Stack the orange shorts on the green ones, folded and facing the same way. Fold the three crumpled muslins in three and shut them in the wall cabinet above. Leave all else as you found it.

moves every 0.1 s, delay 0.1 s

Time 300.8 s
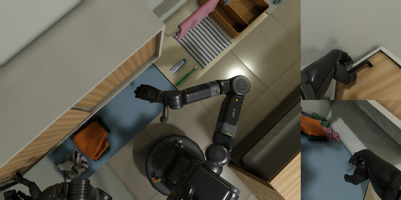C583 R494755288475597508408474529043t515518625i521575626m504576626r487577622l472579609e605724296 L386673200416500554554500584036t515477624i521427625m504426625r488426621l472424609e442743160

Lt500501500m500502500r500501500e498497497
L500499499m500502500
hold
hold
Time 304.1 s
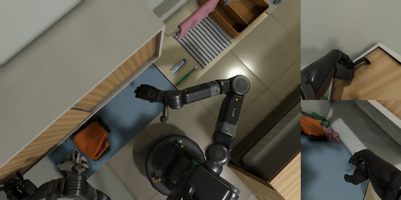C583 R495755288475597508408474529043t515518625i521575626m504576626r487577622l472579609e605724296 L383673203416501554554501584000t516458622i521446623m504445623r488444622l472441609e441742159

Lt503477489i499513495m501503499r500504498
Lt503476489r501504498
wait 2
L502498498501501500500r500502499
L503498502501502500500
L506498504501502500500i499513494m500502499
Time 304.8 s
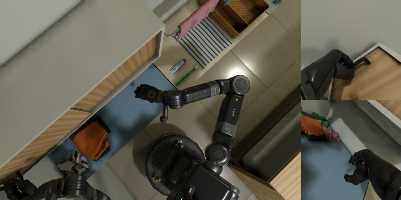C583 R494755288475597508408474529043t515518625i521575626m504576626r487577622l472579609e605724296 L383673203416501555555501584000t516458622i521447624m505447623r488445621l472441609e441742159

L509498506501502500500i499514494
L511498507501502500500e500498501
L511498507501503500500l501504499e498497498
L511498506e498496498
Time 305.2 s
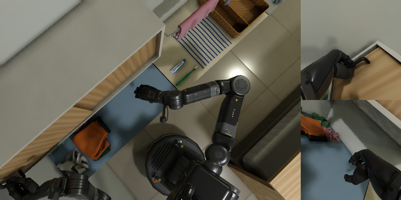C583 R494755288475597508408474529043t515518625i521575626m504576626r487577622l472579609e605724296 L385673206418501557557501582000t516456622i523447624m505447623r488445621l472440609e442741161

L511498505501502500500i497515493e499497499
L511498506501503500500e500498501
L511498506
L508498503m500503499l501504499
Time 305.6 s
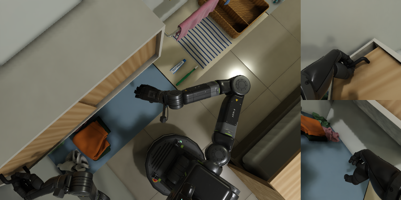C583 R494755288475597508408474529043t515518625i521575626m504576626r487577622l472579609e605724296 L389673209420501560560501580000t516456622i524448624m505447622r488446621l472440609e441740160

hold
hold
hold
L511498507501504500500
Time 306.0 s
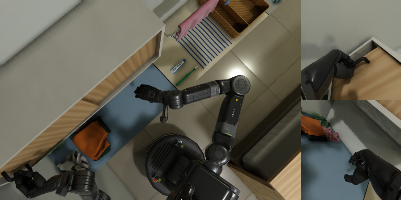C583 R494755288475597508408474529043t515518625i521575626m504576626r487577622l472579609e605724296 L390673211421501561561500579000t516456622i524448624m505448622r488446621l472440609e441740161

L521498515501507500500
L526498520501508500500i496516493r500501500
L526498520501508500500e506500511
L526498520500509500500
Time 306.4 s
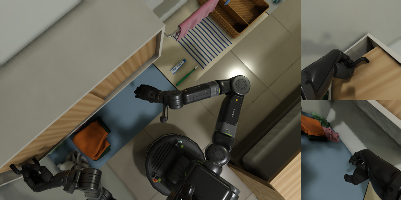C583 R494755288475597508408474529043t515518625i521575626m504576626r487577622l472579609e605724296 L398673218426500568568500574000t515456622i521448624m505449622r488446621l472440609e443741165

L525499519500508500500t505478490l502504499
L524499519501508500500r500501500
L525499520501508500500
L525499520501508500500t504476488l501503499e507499512
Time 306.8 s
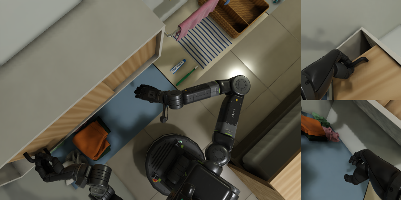C583 R494755288475597508408474529043t515518625i521575626m504576626r487577622l472579609e605724296 L408673227435500576576500565000t515455622i519447625m505449622r488446621l473440609e446741169

L525499521500508500500m500503499e507498512
L525499521500507500500l500503499e509498513
L527499522501507499500r500503499l500502500e510497514
L527499522501507499500e504492509
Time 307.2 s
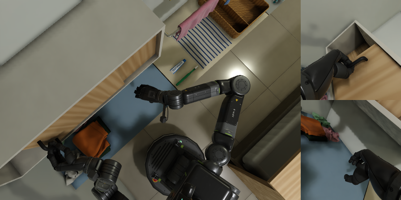C583 R494754288475597508408474529043t515518625i521575626m504576626r487577622l472579609e605724296 L419673237444500583583501556000t514455622i519447625m505449623r488447621l472439609e449740174

L527499522500507500500l500502500e502489507
L525499520500506500500l500503499e499487503
L524498518500506500500e500487504
L521499515500506500500i501518492e500489502
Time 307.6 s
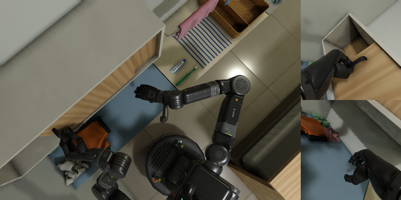C583 R494755288475597508408474529043t515518625i521575626m504576626r487577622l472579609e605724296 L431673247452500588588501548000t514454622i519447625m504449623r487448621l472439609e451736177

L518499513501506499500l500503500e499490501
L515499510501505499500l499502500e500491502
L513499508500503500500i503519491l500503500e500492503
L512499508500502500500i503519491r500501500l500504499e500491502
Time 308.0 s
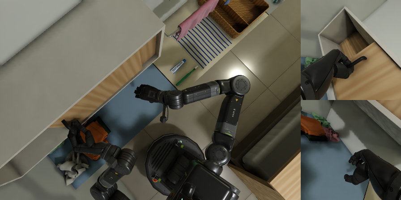C583 R494755288475597508408474529043t515518625i521575626m504576626r487577622l472579609e605724296 L438673253458500591591500542000t514454622i517446625m504449623r487448621l471439610e450732178

L511499507500502500500e500491501
L510498505500503500500e500493500
L507498502e499494500
L504498500e499496500
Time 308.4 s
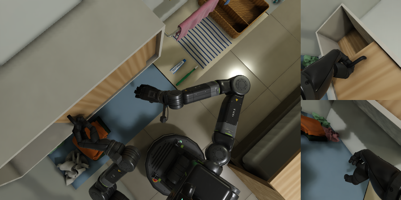C583 R494755288475597508408474529043t515518625i521575626m504576626r487577622l472579609e605724296 L442673257461500592592501539000t514454622i519447625m504449623r487449621l471440609e450728179

Ll500504499
Lr501503499l499503500
Lr501502499
L502499498l500504499
L504498500r500501500l501505499e501497501
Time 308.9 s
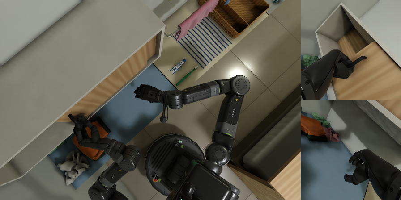C583 R494755288475597508408474529043t515518625i521575626m504576626r487577622l472579609e605724296 L442673258462500592592501538000t514454622i519447625m504449623r488450621l470440610e450727178

L506498502e501494502
L505498501e501495501
Li500519491
hold
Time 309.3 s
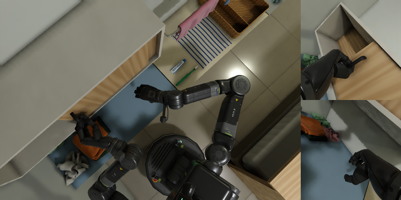C583 R494755288475597508408474529043t515518625i521575626m504576626r487577622l472579609e605724296 L444673259462500592592501538000t514454622i520447625m504449623r488450621l470441610e450725179

hold
L504498500l501505499e501497502
L506498502e501494502
L505498501l502505499e501495502
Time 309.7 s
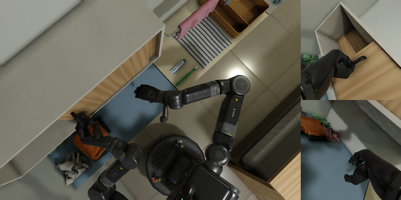C583 R494755288475597508408474529043t515518625i521575626m504576626r487577622l472579609e605724296 L445673260462500592592501538000t515454622i521448625m504449623r488450621l471441610e450725179

hold
hold
hold
L504498500e501496501
L507498502e502493502
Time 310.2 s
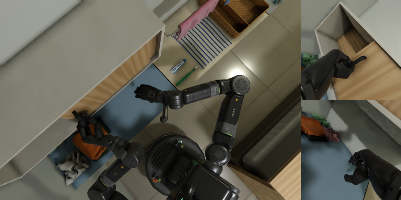C583 R494755288475597508408474529043t515518625i521575626m504576626r487577622l472579609e605724296 L445673260462500592592501538000t515454622i521448625m504449623r488450621l471441610e450723179

L506498501
Ll502505499
hold
Lr500500501
hold
L504498499r500503499e501496502
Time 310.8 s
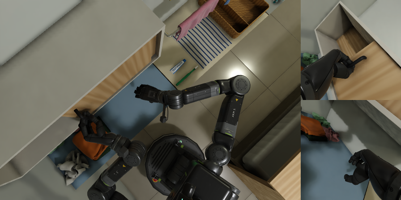C583 R494755288475597508408474529043t515518625i521575626m504576626r487577622l472579609e605724296 L447673262462500592592501538000t515454622i521448625m504449623r488450621l472441610e451722179

L506498501r500504498e501493502
Lr500502499
L503498499
Ll502505498
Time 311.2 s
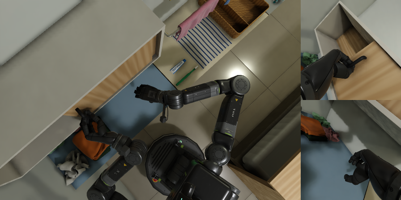C583 R494755288475597508408474529043t515518625i521575626m504576626r487577622l472579609e605724296 L448673263462500592592501538000t515454622i521448625m504449623r488451621l472441610e451720180

Li498519490
Lt503482492i499514493r500501500l501504499
Lt501494498i499505498m500501500r500501500l500501500
Lt500501500i499499500m500499500r500499500l500499500
Lt500501500i498498500m500498500r500498500l500498500
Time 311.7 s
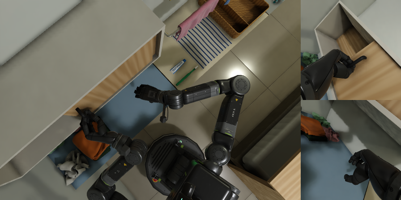C583 R494755288475597508408474529043t515518625i521575626m504576626r487577622l472579609e605724296 L448673263462500592592501538000t515454622i523448624m504449623r488451621l472442610e451720180

Lt500502500i499498500m500498500r500497500l500498500
L501498497t500502500i500498500m500497500r500497500l500498500
Lt500507500i500495500m500494500r500497499l500497500
Lt500514501i500489500m500487501r500485500l500489499
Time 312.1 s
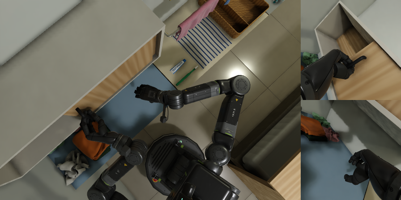C583 R495755288475597508408474529043t515518625i521575626m504576626r487577622l472579609e605724296 L448673263462500592592501538000t515457622i521444625m504446623r487448622l472438610e451720180

Lt500518502i500485501m500486502r501482500l500487499
Lt500515502m500488502r501488500l501490499
Li500494500r500492500l501496499
Ll501500500
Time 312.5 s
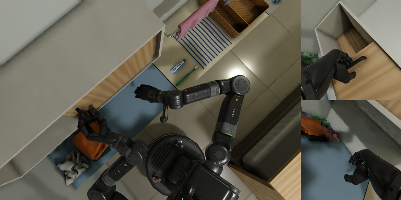C583 R495755288475597508408474529043t515518625i521575626m504576626r487577622l472579609e605724296 L449673263462500592592501538029t515475624i521430626m504431625r488431621l472425609e451720180

hold
hold
hold
hold
L505499489
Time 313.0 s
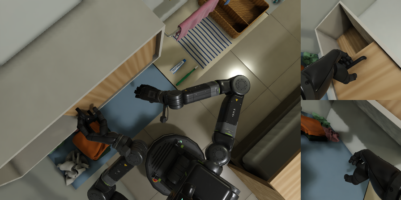C583 R494755288475597508408474529043t515518625i521575626m504576626r487577622l472579609e605724296 L448673263462500592592500538035t515478625i521428625m504428625r488427621l473425609e451720180

L509499480
L509498477
L507499478499501500500e494500492
L504502479496503503500e489499485
